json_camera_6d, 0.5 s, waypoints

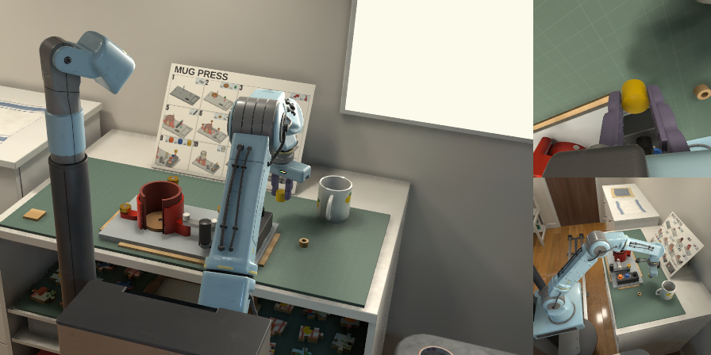R 26 33 1712, -6 88 46, 85 29 -44, 25. Base. Camera 1762, 5 -89 -46
{"arm": {"position": [0.026, 0.033, 1.712], "rotation": [0.524, -0.370, 0.767, 0.850, 0.288, -0.441], "gripper": 0.025}, "base": [0.000, 0.000, 0.000]}

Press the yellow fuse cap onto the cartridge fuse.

{"arm": {"position": [-0.018, 0.016, 1.620], "rotation": [0.524, -0.363, 0.771, 0.850, 0.288, -0.442], "gripper": 0.000}, "base": [0.000, 0.000, 0.000]}
